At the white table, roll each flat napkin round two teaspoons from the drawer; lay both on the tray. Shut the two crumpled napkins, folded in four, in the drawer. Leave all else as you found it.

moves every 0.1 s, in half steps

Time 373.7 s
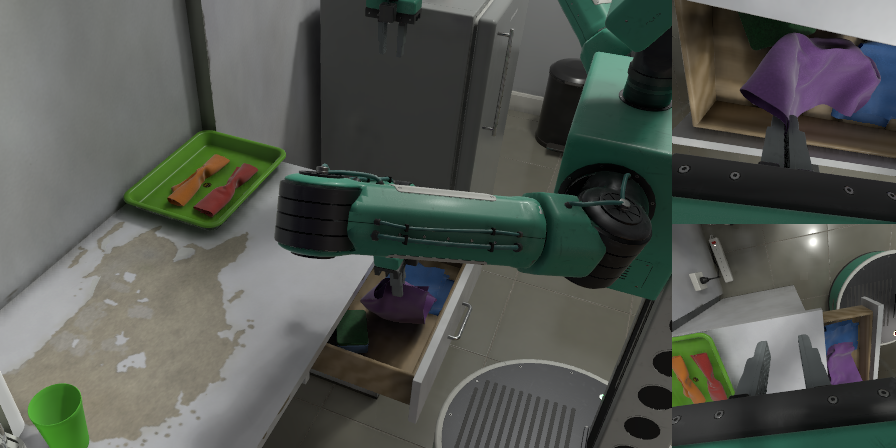C539 R539660602500600500591500458030e627607633 L540733489511599495542500591002e503630418

L500500491e499510489
L499500483e499518470
L498500477e501522464
L498498477e502520466
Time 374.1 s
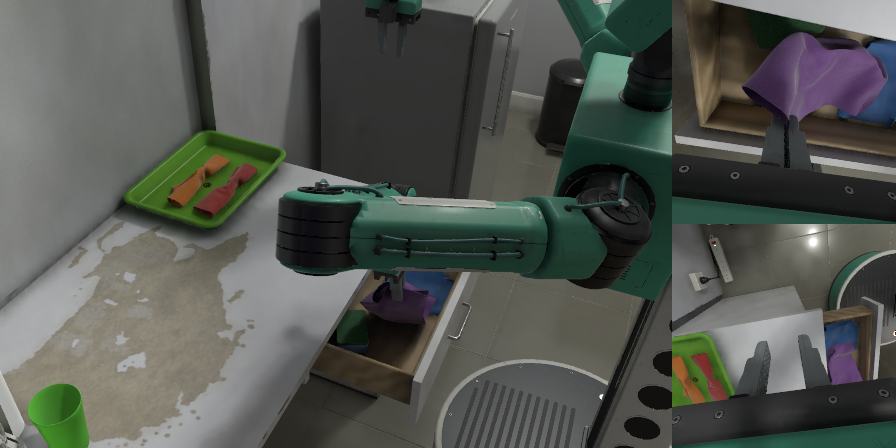C539 R539660601500600500591500458030e627607632 L540733486511599495542500591002e503633413

L498498477
L499500478
L499500478
L499498478
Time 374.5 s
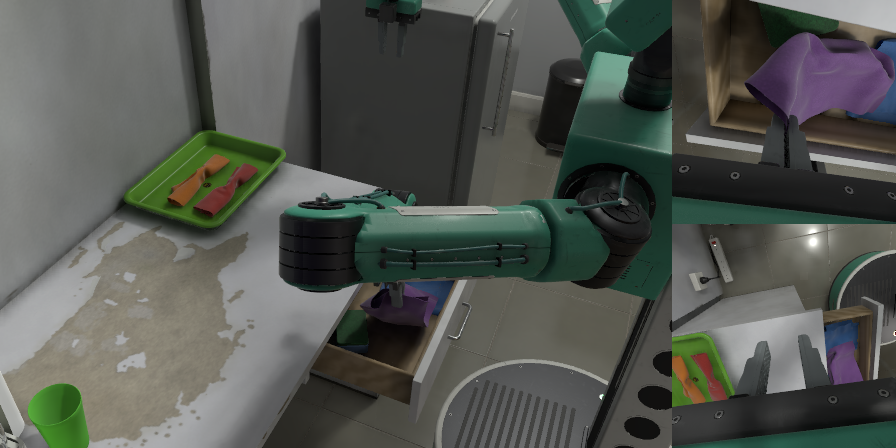C539 R539660602500600500591500458030e627607633 L539733481511599495542500591002e504634408

L498498477
L499498478e506516469
L499498478e506524466
L500500480e506522469
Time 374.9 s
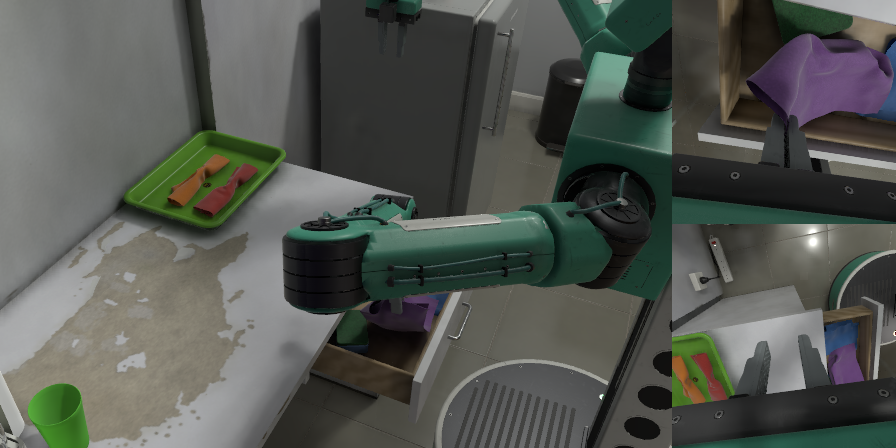C539 R539660601500600500591500458030e627607633 L539733477511599495542500591002e506637401

L499500487
hold
hold
L502498499
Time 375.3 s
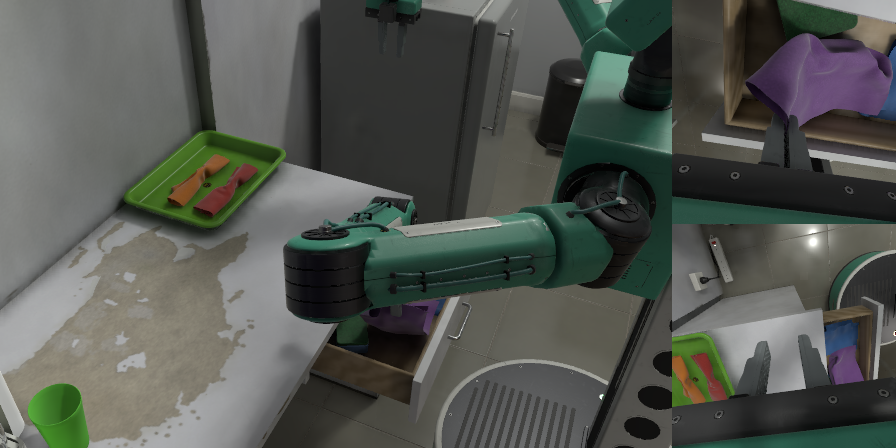C539 R539660601500600500591500458030e627607633 L539733476511599495542500591002e506638399

hold
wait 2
L505476511
L509454524
L512446530
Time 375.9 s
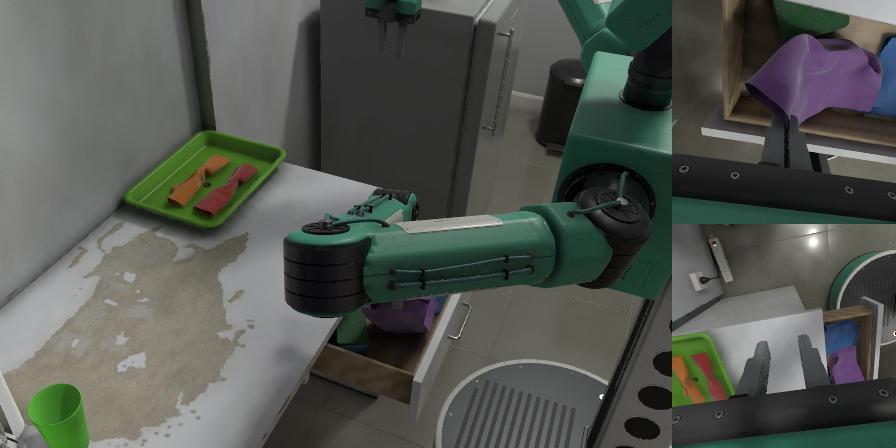C539 R539660601500600500591500458030e627607633 L539729478511599495541500591002e506636400

L514448531
L514450531
L514454531
L515456533
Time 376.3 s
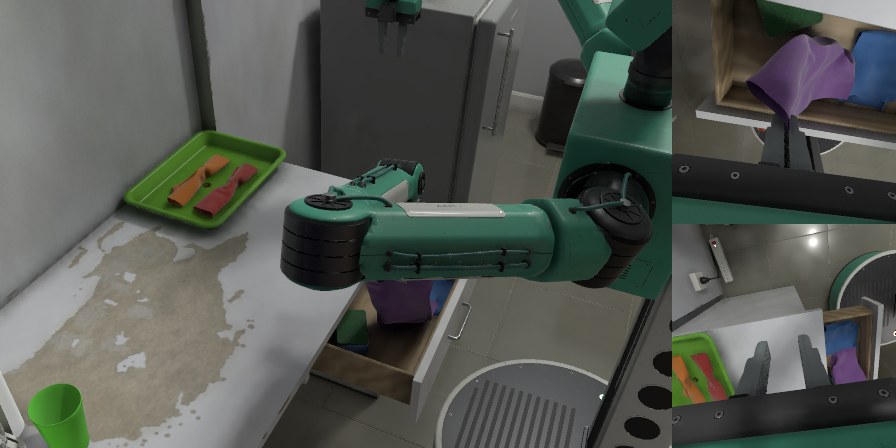C539 R539660601500600500591500458030e627607633 L542718485511599495542500591002e505630406

L514458535e498470534
L514460535
L517462536
L517462536
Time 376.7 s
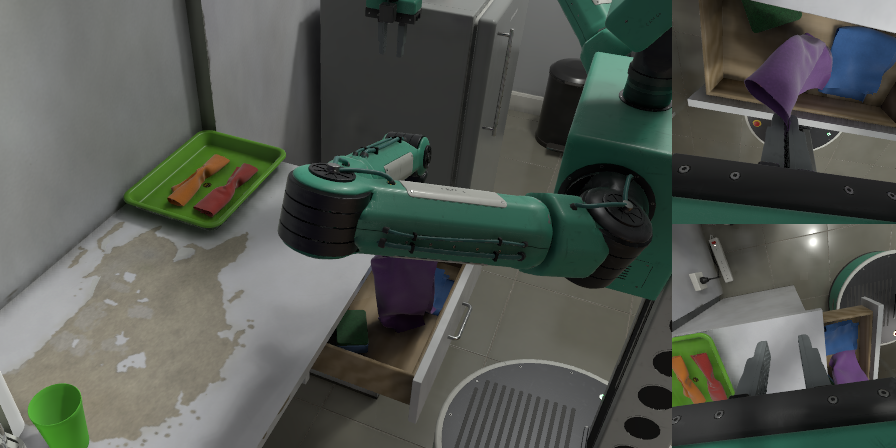C539 R539660602500600500591500458030e627607632 L545710493511599495542500591002e505625414

L518462538
L518464540
L518468540
L518470540
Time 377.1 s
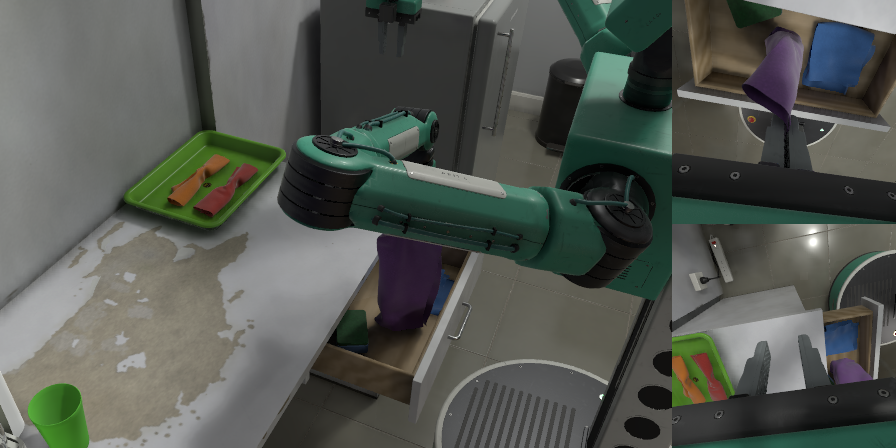C539 R539660602500600500591500458030e627607632 L548704500511599495542500591002e505620423

L518474538
L517480536e504484542
L519484536
L519490536
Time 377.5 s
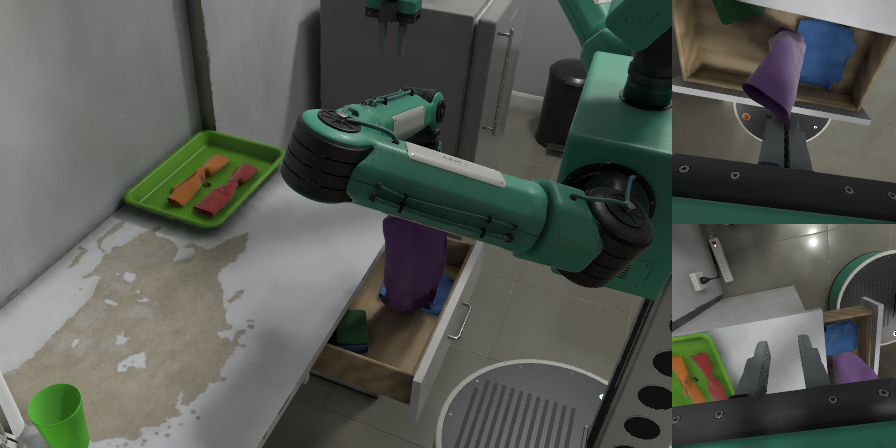C539 R539660602500600500591500458030e627607633 L551698510511599495542500591002e506617432

L519494536
L519494536
L519494537
L521496536
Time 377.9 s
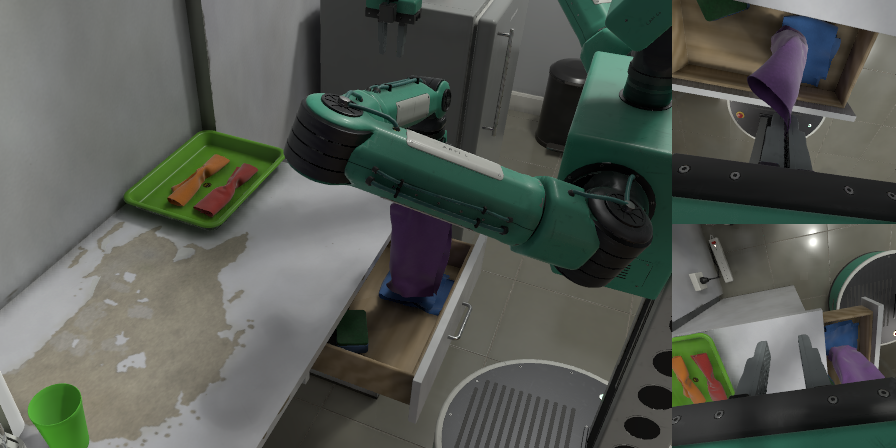C539 R539660602500600500591500458030e627607633 L555697518511599495542500591002e507617442

L519496537
L519496536
L518496534e509498540
L517496532e510496537
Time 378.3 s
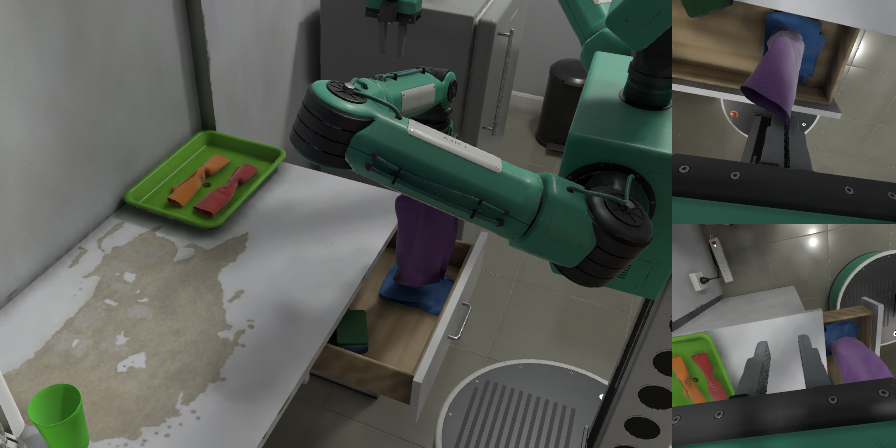C539 R539660602500600500591500458030e627607633 L559697526511599495542500591002e508616451

L516496530
L514496526
L513498523
L511498519
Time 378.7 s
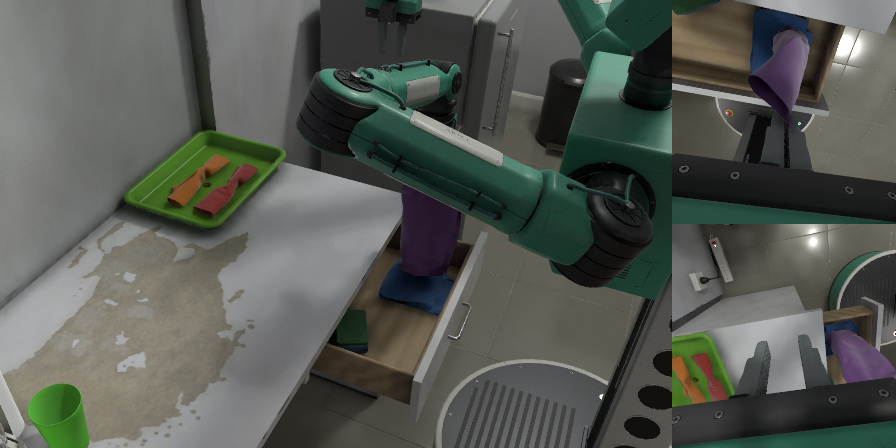C539 R539660602500600500591500458030e627607633 L561697532511599495542500591002e510616458

L509498516
L508500512
L506504508
L505506506
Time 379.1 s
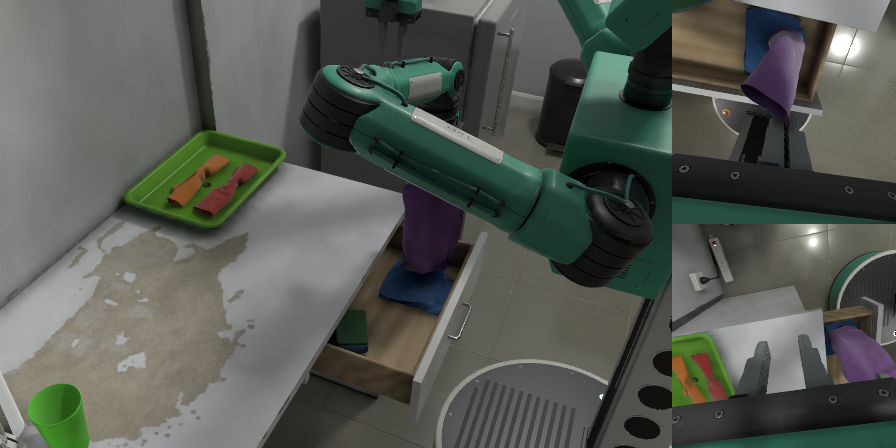C539 R539660602500600500591500458030e627607632 L563697535511599495542500591002e511617461

L504508505
L503510503
L503510501
L501510497
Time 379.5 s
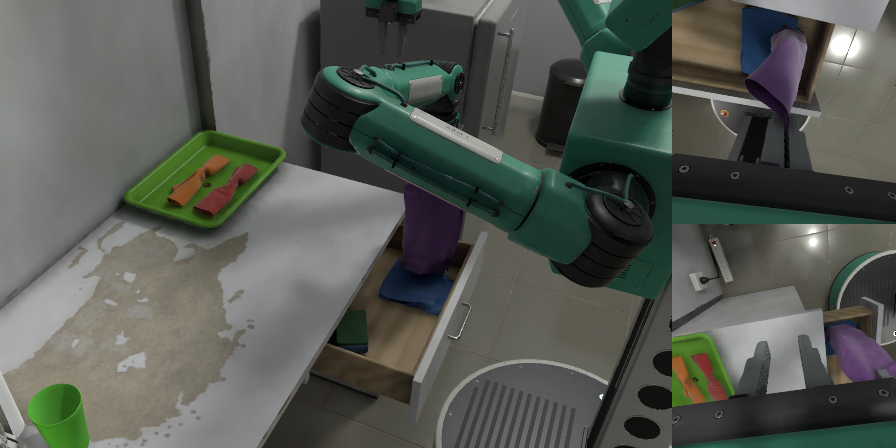C539 R539660602500600500591500458030e627607632 L564699537511599495542500591002e511618463

L498508492
L495508485
L493508481
L492508477
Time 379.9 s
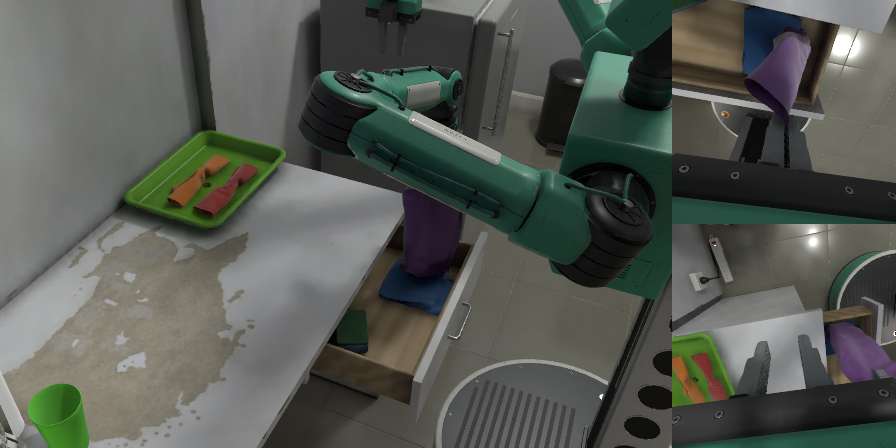C539 R539660602500600500591500458030e627607632 L563701535511599495542500591002e510619461

L490508474
L489508472e494498478
L489508472e494500477
L489508472
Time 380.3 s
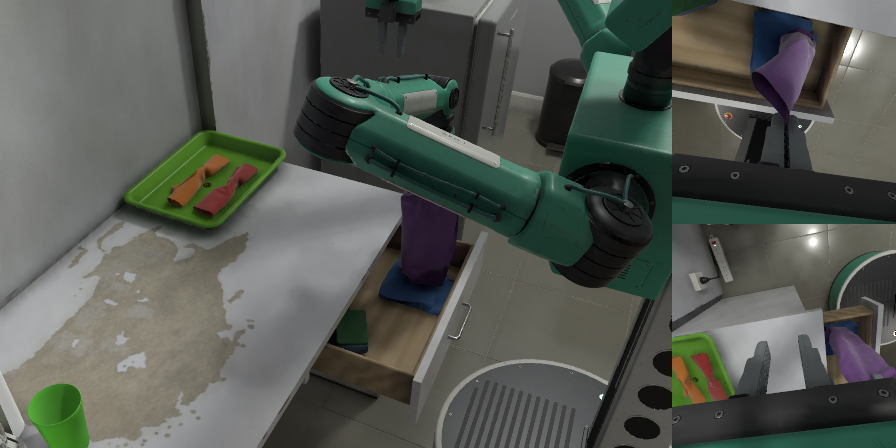C539 R539660602500600500591500458030e627607632 L560703529511599495542500591002e509619456

L488512470
L488512468
L486512465
L485510463
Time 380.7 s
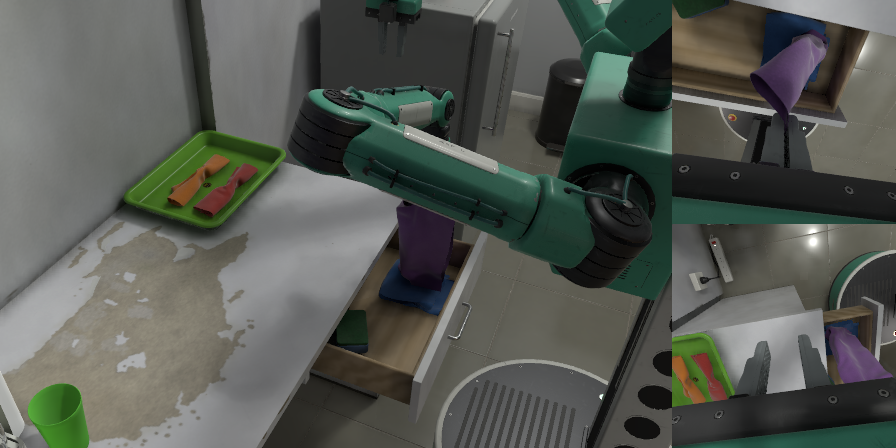C539 R539660602500600500591500458030e627607632 L558706523511599495542500591002e507621450

L486512460
L484514461
L486514460e492506464
L484514461e494504463
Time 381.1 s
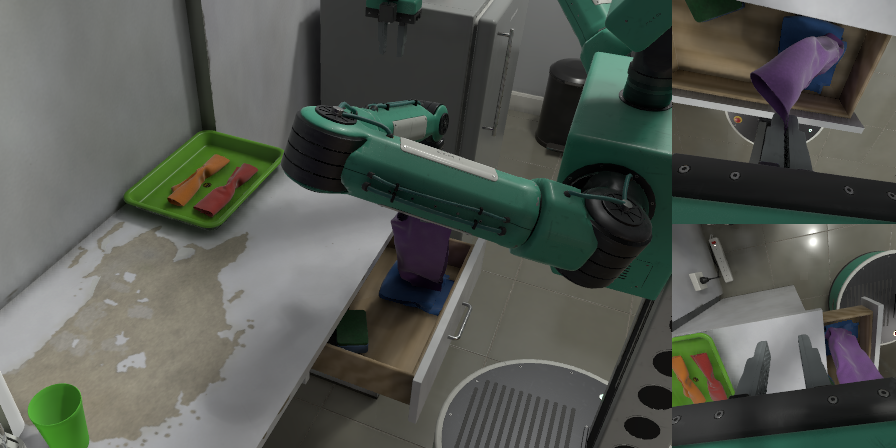C539 R539660602500600500591500458030e627607633 L554709515511599495542500591002e505622442

L484514461
L483516459
L485518458
L485520458
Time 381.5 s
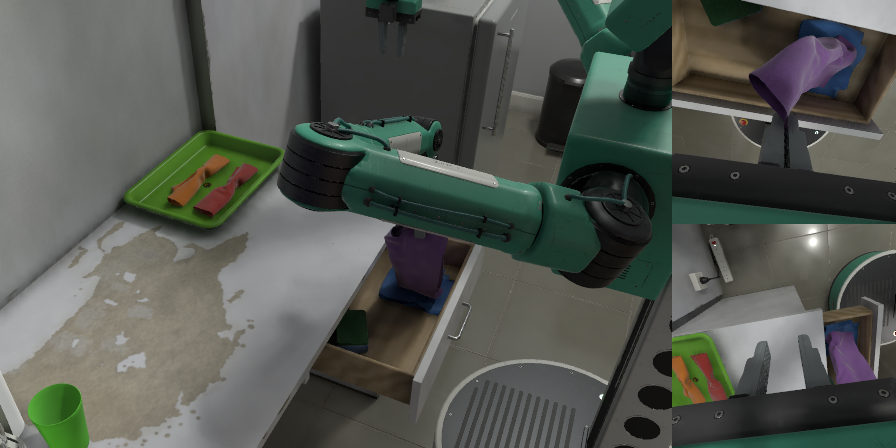C539 R539660602500600500591500458030e627607633 L551713507511599495542500591002e504624433

L486520460
L490512474
hold
hold
